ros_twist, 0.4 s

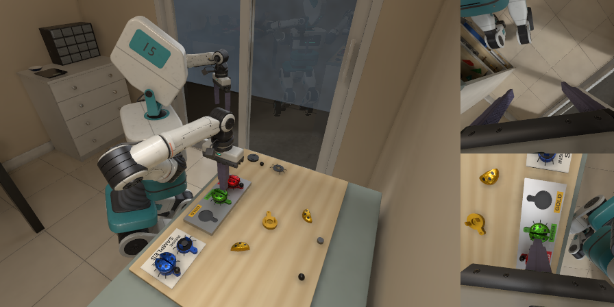R 204 -353 67, 0 0 -100, -56 83 0, 0. L 440 201 89, 0 0 -100, 0 100 0, 128. Base. Camera -49 -956 672, 34 74 -58, 91 -42 -1

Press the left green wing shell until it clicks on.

right_twist: {linear: {x: 0.000, y: 0.001, z: -0.018}, angular: {x: 0.00, y: 0.00, z: 0.00}}
right_gripper: {position: 0.000}
left_twist: {linear: {x: 0.000, y: 0.000, z: 0.000}, angular: {x: 0.00, y: 0.00, z: 0.00}}
left_gripper: {position: 0.128}
cmd_vel: {linear: {x: 0.000, y: 0.000}, angular: {z: 0.000}}
